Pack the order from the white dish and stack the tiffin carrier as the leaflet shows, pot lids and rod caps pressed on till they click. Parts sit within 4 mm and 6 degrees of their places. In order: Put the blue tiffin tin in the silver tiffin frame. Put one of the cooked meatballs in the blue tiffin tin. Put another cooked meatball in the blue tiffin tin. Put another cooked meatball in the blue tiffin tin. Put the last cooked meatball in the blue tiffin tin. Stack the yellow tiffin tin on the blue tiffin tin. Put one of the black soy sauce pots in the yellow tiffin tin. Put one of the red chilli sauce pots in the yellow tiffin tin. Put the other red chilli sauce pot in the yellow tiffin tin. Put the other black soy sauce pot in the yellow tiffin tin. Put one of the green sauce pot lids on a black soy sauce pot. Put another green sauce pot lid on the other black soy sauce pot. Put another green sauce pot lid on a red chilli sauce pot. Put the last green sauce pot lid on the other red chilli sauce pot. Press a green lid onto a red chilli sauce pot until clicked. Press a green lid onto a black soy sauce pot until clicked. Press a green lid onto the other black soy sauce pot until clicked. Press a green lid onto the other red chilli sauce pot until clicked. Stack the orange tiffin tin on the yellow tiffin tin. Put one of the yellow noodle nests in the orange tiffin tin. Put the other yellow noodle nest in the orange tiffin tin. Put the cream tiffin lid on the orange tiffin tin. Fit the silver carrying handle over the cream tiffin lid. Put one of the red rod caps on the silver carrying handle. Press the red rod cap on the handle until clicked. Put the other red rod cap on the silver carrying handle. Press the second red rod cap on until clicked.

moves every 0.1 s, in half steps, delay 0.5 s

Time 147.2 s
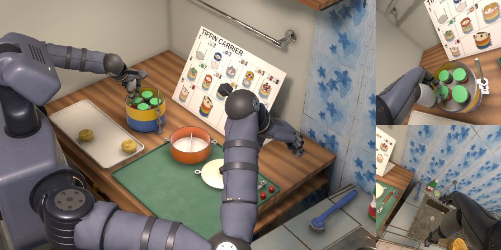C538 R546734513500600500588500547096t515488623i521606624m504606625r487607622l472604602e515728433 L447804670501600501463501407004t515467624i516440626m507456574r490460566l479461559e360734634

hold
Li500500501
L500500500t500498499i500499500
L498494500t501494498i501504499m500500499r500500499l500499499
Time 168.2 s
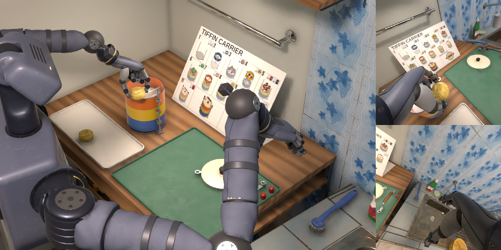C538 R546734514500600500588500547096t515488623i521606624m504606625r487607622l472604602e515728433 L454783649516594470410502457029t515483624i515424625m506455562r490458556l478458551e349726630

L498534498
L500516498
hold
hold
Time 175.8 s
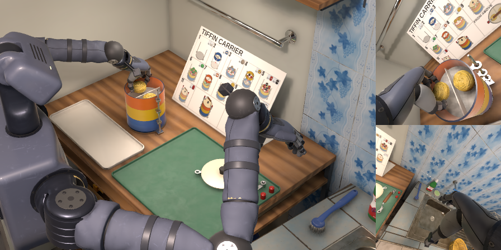C538 R546734514500600500588500547096t515488623i521606624m504606625r487607622l472604602e515728433 L451798676490599514427502432029t515484624i515424625m506455563r490458556l478458551e361734634

hold
Lt500493499i501507499r500499500
Lt500499500i500501500r500499500
Lt500501500i500499500r500501500
Lt500502500i500497500r500501500
Lt500503500i500497500
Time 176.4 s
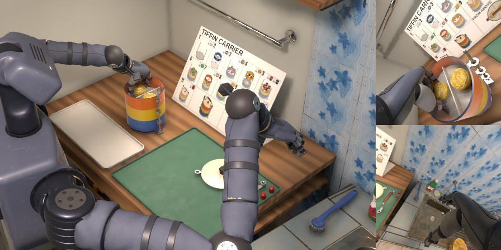C538 R546734514500600500588500547096t515488623i521606624m504606625r487607622l472604602e515728433 L451800675490598514427503432029t515484624i515424625m506455563r490458556l478458551e361735634

Lt500504500i500497500
Lt500502500i500497500m500501503r500501502l500501501
Lm500501507r500501506l501503503
L500484500m500502507l500501503
L500450500m500500506l500500504
L506420492500498498500m500500505r500500502l501501505
L519408477498494498500r500500502l501501504
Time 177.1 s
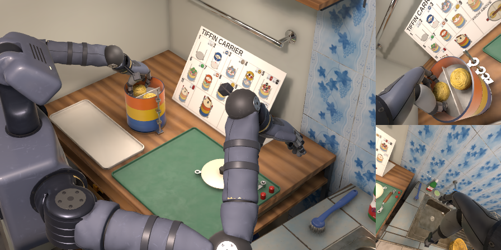C538 R546734514500600500588500547096t515488623i521606624m504606625r487607622l472604602e515728433 L451800675490598514427503432035t515488624i515420625m506455563r490458556l478458551e361735634

L536424460498490498500r500500502l501501503
L557460439498490496500r500500502
L569496427498490496500r500500502
L571520425498490496500e568526509
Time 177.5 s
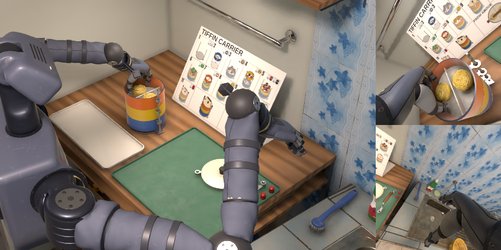C538 R546734514500600500588500547096t515488623i521606624m504606625r487607622l472604602e515728433 L451795676490598514427503432036t515489624i515418625m506457570r490459562l478460555e360734634

L571530425498490496500
L568534423498490496500
L568536423498490498500
L569536425498490498500
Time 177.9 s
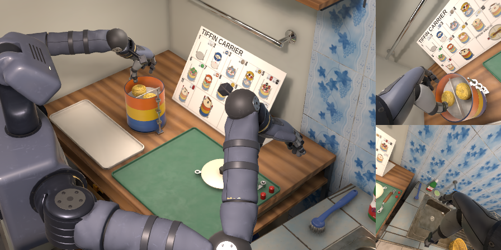C538 R546734513500600500588500547096t515488623i521606624m504606625r487607622l472604602e515728433 L458780667492599513431504428036t515489624i515418625m506457574r490460564l479461559e365733635

L569534425498490496500
L568534423498490496500e583532480
L568534423498490496500e585530474
L571532425498490496500e585530468
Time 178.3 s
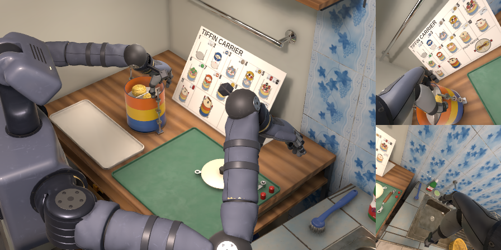C538 R546734514500600500588500547096t515488623i521606624m504606625r487607622l472604602e515728433 L473786651494599510437504422036t515489624i515418625m506457574r490460566l479461559e380740636

L569534425498490496500e584532460
L569534425498490496500e582530454
L568536423498492496500e580530448
L569536425500492496500e577526444
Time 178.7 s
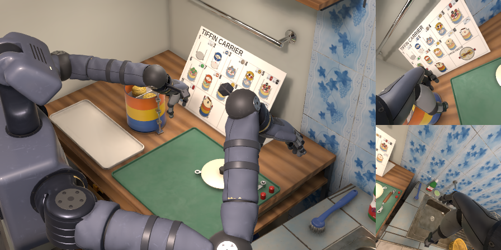C538 R546734514500600500588500547096t515488623i521606624m504606625r487607622l472604602e515728433 L488793634495600508443504418036t515489624i515418625m506457574r490460566l479461559e398748632

L565538427500490496500e573524438
L561542433498490496500e565524437
L549550444498492496500e549524442
L532552462500494496500
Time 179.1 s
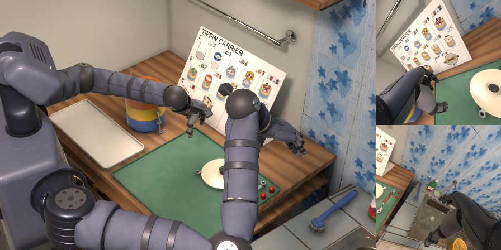C538 R546734514500600500588500547096t515488623i521606624m504606625r487607622l472604602e515728433 L503801618498600506450504414036t515489624i515418625m506457574r490460566l479461559e416755624

L517542481500496496500
L506522494
hold
hold
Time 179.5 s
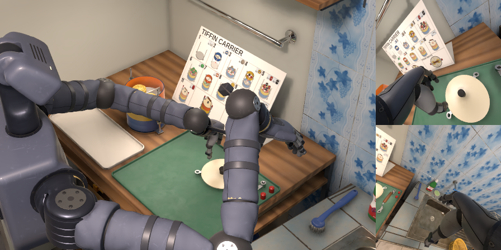C538 R546734513500600500588500547096t515488623i521606624m504606625r487607622l472604602e515728433 L517809602500600505456504410036t515489624i515418625m506457574r490460566l479461559e432760611

hold
L500514500498498500500t500492500i500508500
L502530500t500499500i500502500
L502532500t501494500i501505500m500500499r500500499l500500499
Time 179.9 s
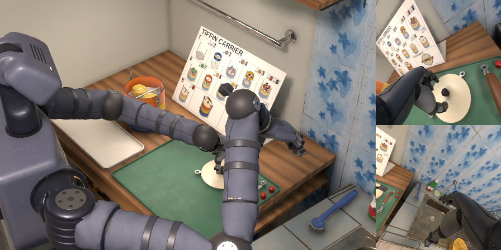C538 R546734514500600500588500547096t515488623i521606624m504606625r487607622l472604602e515728433 L522818597501600505459505409036t515489624i515418625m506457574r490460566l479461559e436764604

L500524502t500498500i500504500m500500501r500500501l500500501
L498514500t500496500i500505500r500500501l500500501
Lt500496500i500505500
Lt500496500i500504500
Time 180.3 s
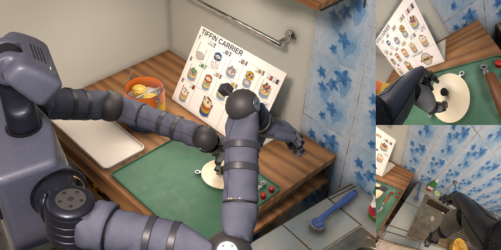C538 R546734513500600500588500547096t515488623i521606624m504606625r487607622l472604602e515728433 L522820597502600504460504409030t515485624i515422625m506457574r490460566l479461559e436764604

L500500500t500496500
Lt500498500i500503500l500500499
hold
Lt500496500i500505500
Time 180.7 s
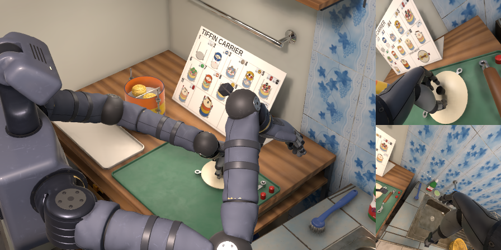C538 R546734513500600500588500547096t515488623i521606624m504606625r487607622l472604602e515728433 L522824597502600504460504409025t515482624i515426625m506457574r490460566l479461560e436767602

Li500505500
Lt500496500i500505500
Lt500496500i500506500
Lt500496500i499500500
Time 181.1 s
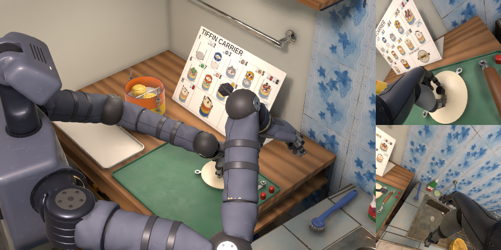C538 R546734513500600500588500547096t515488623i521606624m504606625r487607622l472604602e515728433 L522824597502600504460504409019t515478624i515430626m506457574r490460566l478461560e436767602

Lt500495500
Lt500497499i501506498m500500499
Lt500492498i502512497m500500497r500500497l501499498
Lt501488496i503517495
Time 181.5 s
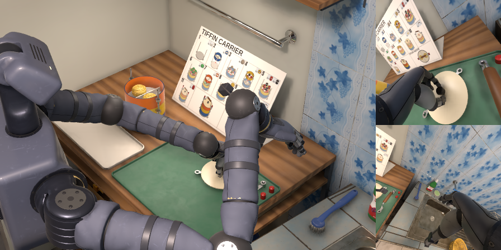C538 R546734514500600500588500547096t515488623i521606624m504606625r487607622l472604602e515728433 L522824597502600504460504409013t515474624i516435626m506457574r490460566l478461559e436767602

L500486500t501486496i502514496m500500497r500500497l501500497
L500456500500502500500t502485496m500500497r500500497l500500498
L500424500500506500500m500500497r500500497l500500498e499468526
L500402500500514500500m500500497r500500497l500500498e498456534
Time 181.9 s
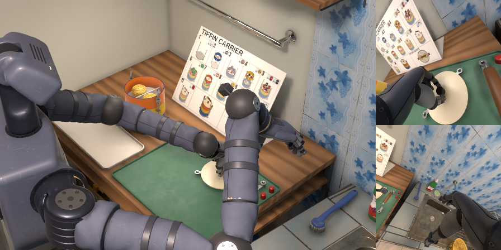C538 R546734513500600500588500547096t515488623i521606624m504606625r487607622l472604602e515728433 L522824597502600504460504409009t515471624i515437625m506457574r490460566l478461559e436767602

L500390500500518500500m500500497r500500497l501499498e496452536
L498386500500518500500e498452532
L496388502500520500500m500500497r500499497l500499498e495454530
L492390508500520500500e492450532
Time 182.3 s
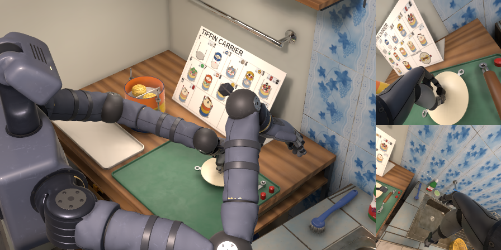C538 R546734514500600500588500547096t515488623i521606624m504606625r487607622l472604602e515728433 L522819597502600504459504409008t515471624i516439625m506457570r490460562l479460556e436765603

L481396521500518500500m500500497l500499498
L464410540500518500500
L447432559500520502500m500499498r500499499l500499499
L433460571500520502500
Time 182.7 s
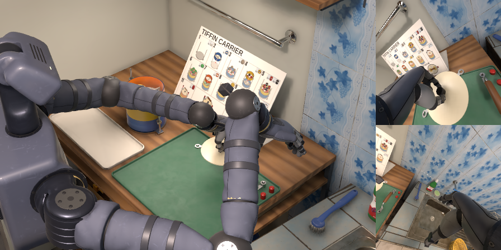C538 R546734514500600500588500547096t515488623i521606624m504606625r487607622l472604602e515728433 L522795597503600504448504415008t515471624i516439625m506456567r490460559l479459553e436756610

L426482580498520500500e399488557
L424494582498520500500r499499499e390488551
L424496582500518500500e390488541
L424500580500518500500e389488531
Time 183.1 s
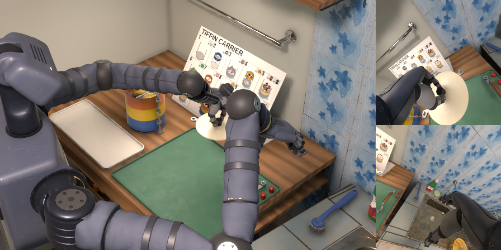C538 R546734513500600500588500547096t515488623i521606624m504606625r487607622l472604602e515728433 L517775603503600504436505423008t515471624i516439625m506456563r490459557l479458551e431746618

L424500582500520500500e389484523
L424500582500520500500e393480515
L424498582500518500500e394474509
L424498582500518500500
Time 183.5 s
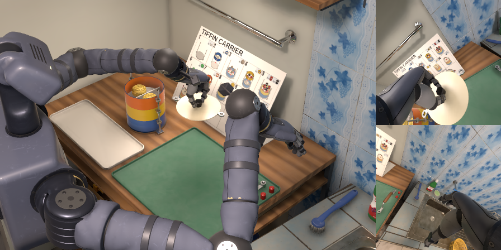C538 R546734514500600500588500547096t515488623i521606624m504606625r487607622l472604602e515728433 L501771620503600503425504434009t515471624i516439625m506455563r490458556l478458551e410743630

L424498582500520500500
L424500582500520500500
L424502580500518500500
L427506576500518500500
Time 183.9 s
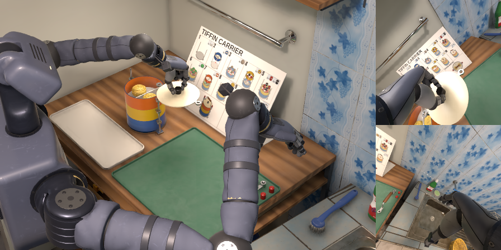C538 R546734514500600500588500547096t515488623i521606624m504606625r487607622l472604602e515728433 L485771637504600503416504445009t515471624i516439625m506455563r490457556l478458551e387740636

L439512567500516500500
L454522550500512500500
L471524531500508502500
L487514515500504502500
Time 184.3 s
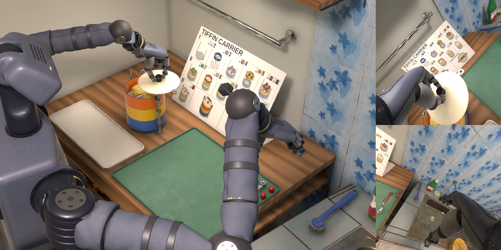C538 R546734514500600500588500547096t515488623i521606624m504606625r487607622l472604602e515728433 L469771655504600502409504458009t515471624i516439625m506455563r490457556l478458551e367734635

hold
L500498498
hold
hold
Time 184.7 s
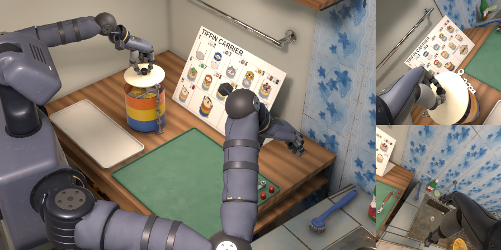C538 R546734514500600500588500547096t515488623i521606624m504606625r487607622l472604602e515728433 L457775668504600502406505467009t515471624i516439625m506455563r490457556l478458551e357730633

L502498500500496500500
L506498502500492498500
Lt503486496
hold
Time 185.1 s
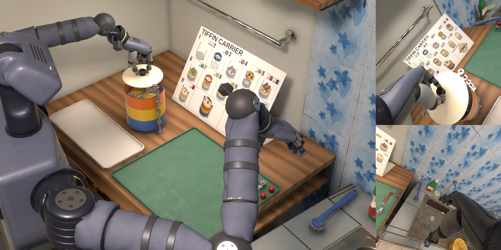C538 R546734514500600500588500547096t515488623i521606624m504606625r487607622l472604602e515728433 L456776669504600501405504468009t515471624i516439625m506455563r490457556l478458551e357730633

hold
L500502500500500502500
L500504502500498502500
L500508502
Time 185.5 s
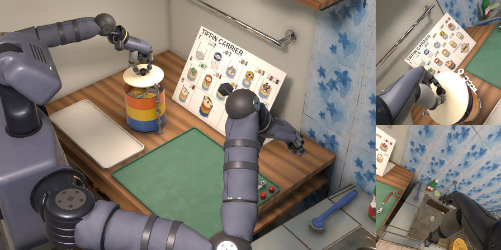C538 R546734514500600500588500547096t515488623i521606624m504606625r487607622l472604602e515728433 L457776669504600501406505465009t515471624i516439625m506455563r490457556l478458551e357731633

L500512500
L500514498
L498516498
L498526498
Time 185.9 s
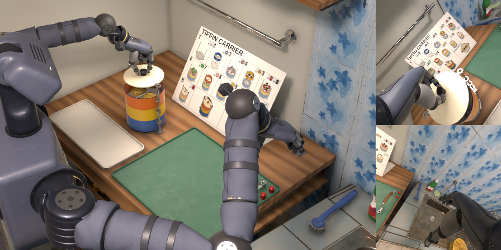C538 R546734514500600500588500547096t515488623i521606624m504606625r487607622l472604602e515728433 L457776669504600501406504465009t517471624i516439625m506455563r490457556l478458551e357731633

L500536500
L500538500
L500532500
L500518498
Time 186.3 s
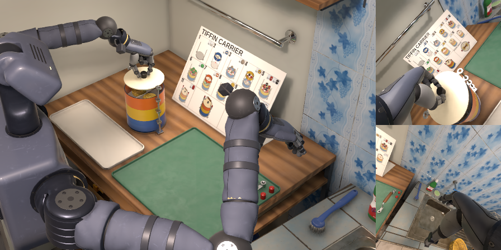C538 R546734514500600500588500547096t515488623i521606624m504606625r487607622l472604602e515728433 L457779669504600502407504464009t517471624i516439625m506455563r490457556l478458551e358731633

hold
hold
L500500500
Lt501489497i501510497
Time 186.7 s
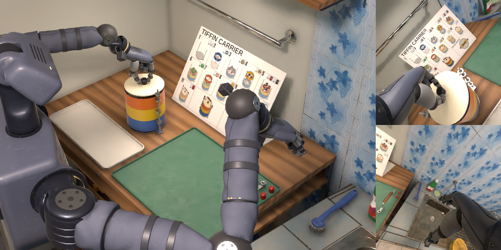C538 R546734514500600500588500547096t515488623i521606624m504606625r487607622l472604602e515728433 L457786669503600501407504464009t516471624i516439626m506455563r490457556l478458551e358732633

Lt500496499i500503499
Lt500501500i500499500
Lt500502500i500498500
Lt500503500i500497500
Lt500504500i500496500
Lt500505500i500493500m500501505r500500503l501502503
Lt500503500m500501506r500501503l500501503
Lm500499507r500502507l501502505
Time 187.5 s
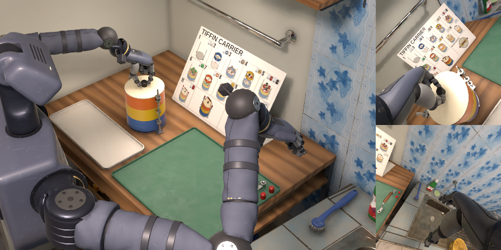C538 R546734514500600500588500547096t515488623i521606624m504606625r487607622l472604602e515728433 L457788669504600502407504464011t516472624i515437626m506455563r490457556l478458551e358733633

Lm500500506r500501503l500501503
L498494498m500500502r500500502
L494466494500504500500m500500502r500500502l500500502
L485438487500510500500m500500502
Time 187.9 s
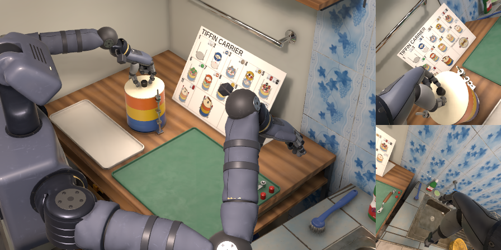C538 R546734514500600500588500547096t515488623i521606624m504606625r487607622l472604602e515728433 L457788669504600502407504464018t516477624i515431626m506456565r490458557l478459552e358733633

L470448457500516500500r500500502
L463476430498522500500m500500502r500500502l500500502
L496500414498526500500r500500502
L540508412500526500500l501500501
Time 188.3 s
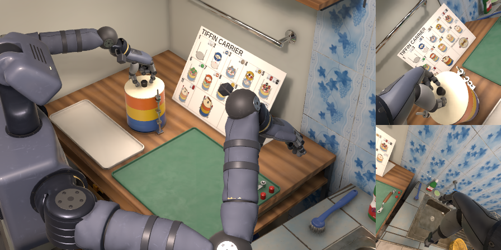C538 R546734514500600500588500547096t515488623i521606624m504606625r487607622l472604602e515728433 L456787669503600501407504465020t515478624i515429626m507456571r490459562l478460556e358733633

L570514415498526500500l501501501
L580512422498526500500e561540519
L583510424500526500500e573540519
L581508424500524500500e575538514
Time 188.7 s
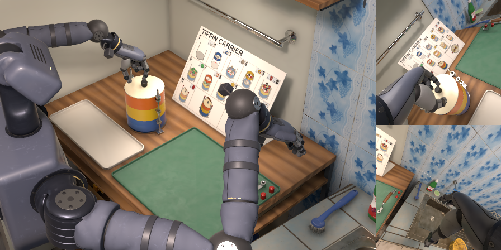C538 R546734513500600500588500547096t515488623i521606624m504606625r487607622l472604602e515728433 L451778659504600501403504477020t516478624i515429626m507456574r490459565l478460559e350727631

L579510424500524500500e581538510
L581510424500526498500e584536506
L581510424500526498500
L581510424500524500500
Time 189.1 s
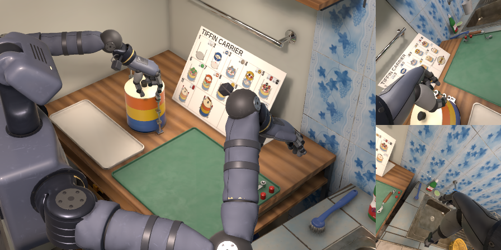C538 R546734514500600500588500547096t515488623i521606624m504606625r487607622l472604602e515728433 L466781641504600500400504497020t516478624i515429626m507456574r490459566l479461560e358732633

L581510424500524500500
L581510424500526498500
L579510424500526498500
L581510424500524498500
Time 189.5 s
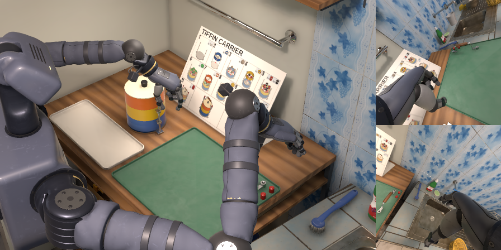C538 R546734513500600500588500547096t515488623i521606624m504606625r487607622l472604602e515728433 L483783624504600499401504515020t516478624i515429626m507456574r490459566l479461560e376740635

L581510426500524500500e595508468
L581510426500526500500
L579510424500526498500
L578512422500524498500
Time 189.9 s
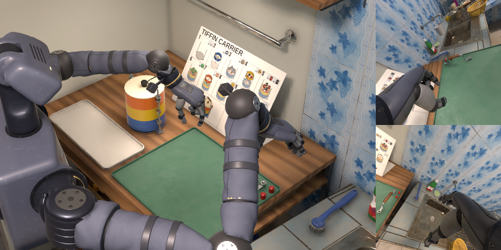C538 R546734514500600500588500547096t515488623i521606624m504606625r487607622l472604602e515728433 L500785608504600498406504534020t516478624i515429626m507456574r490459566l479461560e396747633

L577520426500524498500
L575532430500524498500
L561552441500524498500
L546568456500522498500
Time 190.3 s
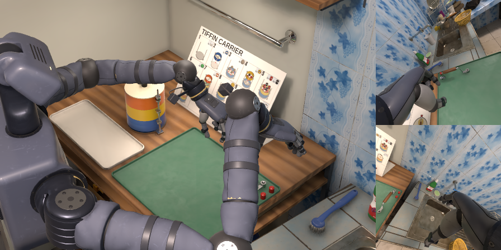C538 R546734514500600500588500547096t515488623i521606624m504606625r487607622l472604602e515728433 L517787592503600497414504551020t516478624i515429626m507456574r490459566l479461560e417750626

L527572475500518498500
L512562489500514498500
L502536498500508498500
L500512500
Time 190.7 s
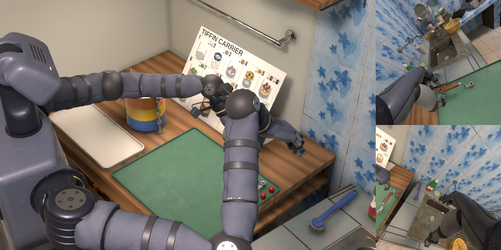C538 R546734513500600500588500547096t515488623i521606624m504606625r487607622l472604602e515728433 L533793576503600496425505566020t516478624i515429626m507456574r490459566l479461560e436752612

L500500502500500500500
hold
L500498500
hold
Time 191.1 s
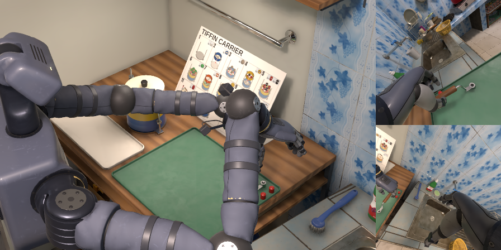C538 R546734513500600500588500547096t515488623i521606624m504606625r487607622l472604602e515728433 L538807571503600496434505575020t516478624i515429626m507456574r490459566l479461560e445756600

hold
hold
hold
L500498500
hold
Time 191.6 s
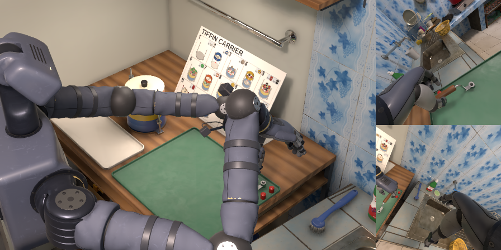C538 R546734513500600500588500547096t515488623i521606624m504606625r487607622l472604602e515728433 L538807571503600495434505575020t516478624i515429626m507456574r490459566l479461560e445757599

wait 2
L500516500t500498500i500502500
L500532502502502500500t500494499i500507499m500500499r500500499l500499499
L500534500t500499500i500502500m499500500r500501500
L500526498t500494499i501506499m500500499r500500499l500500499e500502494
L498516500t499500500i499499500m500500501r500500501l500501500
Lt500497499i500504499m500501500r500500501
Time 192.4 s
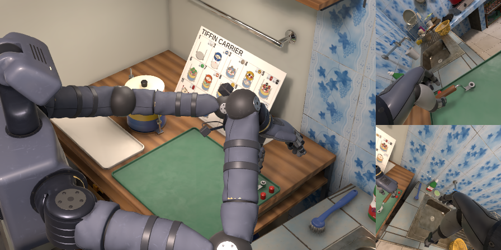C538 R546734513500600500588500547096t515488623i521606624m504606625r487607622l472604602e515728433 L538807571503600496434505575020t516478624i515429626m507456574r490459566l479461560e445756599

Lt499502501i499498501m500500501
Lt500502501l501500500
Lt500499501i500502501
Lt500495500i500506500
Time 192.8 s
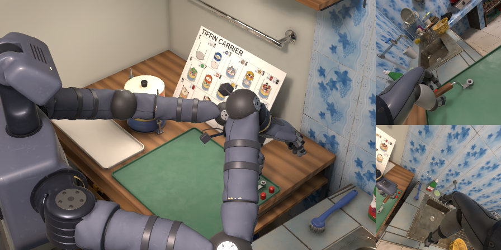C538 R546734513500600500588500547096t515488623i521606624m504606625r487607622l472604602e515728433 L538814571503600496435505576012t516473624i516435625m506456574r490460565l478461559e446758597

Lt500494500i501508500
Lt500495500i501508500
Lt500498500i500504499
Lt501494498i501507497m500500499r500500499
Lt501488496i502512495m500500497r500500497l500499498
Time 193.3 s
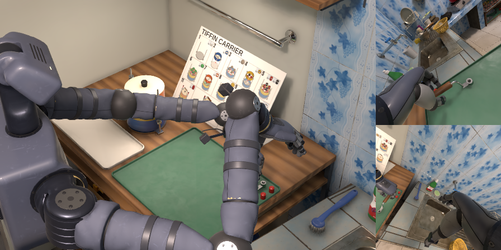C538 R546734513500600500588500547096t515488623i521606624m504606625r487607622l472604602e515728433 L538814571503600496435505576013t515474624i515433626m506456574r490460566l479461559e446758597

Lt502483494i503516494l501500497
L500494500500498498500m500500497r500500497l501500497
L496468504500496498500t501484495m500500497r500500497l501500497
L487442515500492500500m500500497r500500497
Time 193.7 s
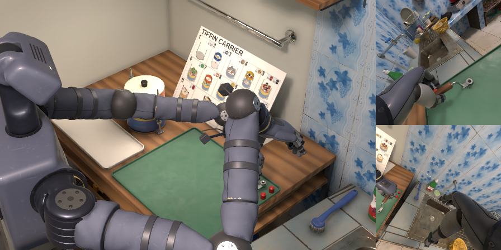C538 R546734513500600500588500547096t515488623i521606624m504606625r487607622l472604602e515728433 L538814571503600496435505576006t515470625i516440627m506456575r490460566l479461559e446758597

L466436540500480500500m500500497r500500497l500500498
L445446563498470500500m500500497r500499497l500500498
L434454577498466500500
L432458579498466500500m500500497r500499498l500499498
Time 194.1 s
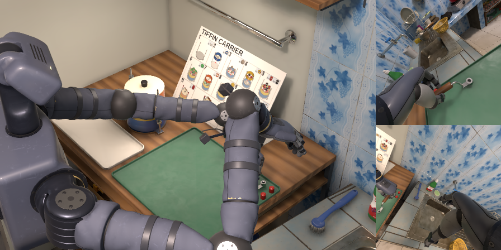C538 R546734513500600500588500547096t515488623i521606624m504606625r487607622l472604602e515728433 L538814571503600496434505575004t515468624i516441625m506456572r490460563l479461557e445758597

L432462577500466502500e415478566
L432462577500466502500t502484495m500500497r500499498l500499499
L432460577500466500500
L432460579498466500500
